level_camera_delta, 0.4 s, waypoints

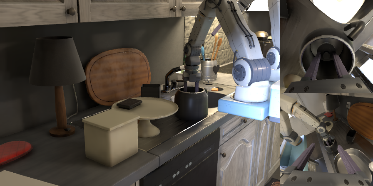R 405 125 1610, -61 54 -57, -43 38 82, 80. L 242 441 1442, 0 100 0, 100 0 0, 39. Camera 521, 0 27 96, 100 1 0

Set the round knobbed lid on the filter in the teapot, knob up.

R488513501 L500484500501499500501
